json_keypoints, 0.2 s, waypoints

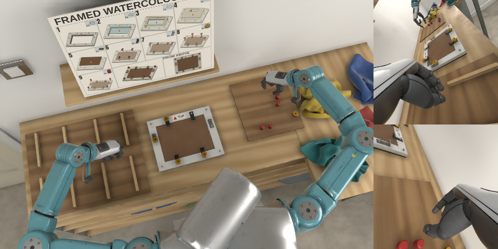R 600 -365 880, -1 1 -100, 76 65 0, 17, tips 15 24 124, 15 69 126, 6 44 74. L 473 292 908, 0 0 -100, -36 93 0, 5, tips 15 -37 125, 24 -57 125, 6 -57 126. Base. Camera 65 119 2159, 35 -9 -93, -25 -97 0
{"right": {"points": [601.1, -365.5, 999.5, 586.2, -376.7, 879.5, 614.4, -352.5, 879.5], "thumb": [14.9, 24.5, 124.3], "index": [15.0, 69.5, 125.7], "middle": [6.1, 43.9, 74.3]}, "left": {"points": [472.6, 291.4, 1028.4, 468.3, 303.4, 908.4, 477.5, 279.7, 908.4], "thumb": [15.1, -36.8, 124.7], "index": [23.7, -57.1, 125.2], "middle": [5.9, -57.5, 125.5]}, "base": [0.0, 0.0, 0.000]}

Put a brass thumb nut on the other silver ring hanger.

{"right": {"points": [641.8, -443.2, 994.5, 627.4, -453.8, 874.4, 656.8, -431.2, 874.6], "thumb": [14.7, 24.8, 124.3], "index": [15.8, 68.9, 125.7], "middle": [6.0, 44.0, 74.6]}, "left": {"points": [472.2, 291.2, 1028.0, 467.9, 303.1, 908.0, 477.0, 279.4, 908.0], "thumb": [15.1, -36.0, 124.9], "index": [23.7, -57.3, 124.8], "middle": [5.9, -57.4, 125.6]}, "base": [-0.3, 0.2, 0.000]}
